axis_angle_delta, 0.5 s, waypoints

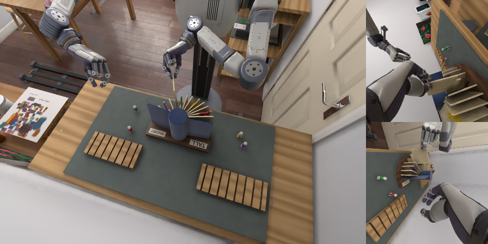R 584 -298 1149, 66 19 -73, -28 96 0, 16, tips 15 32 125, 24 62 125, 6 62 125, -10 40 66, -22 40 59. L 409 -65 1072, 85 27 -44, -31 95 -2, 0, tips 15 -40 125, 25 -53 126, 6 -55 125, -10 -43 56, -22 -42 51. Base. Camera 910 128 1678, -43 -13 -89, -27 96 -1

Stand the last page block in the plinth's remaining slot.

right position: 0.0 0.0 0.1; gripper: 1.5; thumb: 0.0 0.0 0.0; index: 0.0 -0.1 0.0; middle: 0.0 0.0 0.0; ring: 0.0 0.0 -0.1; little: 0.1 0.0 -0.1
left position: 1.0 0.3 -4.0; rotation: 0.01 -0.04 1.00 1.8; thumb: 0.4 -2.0 -0.8; index: -0.3 1.1 -0.4; middle: 0.0 0.9 -0.5; ring: 0.0 0.0 0.0; little: 0.0 0.0 0.0
base: 0.0 0.0 0.0
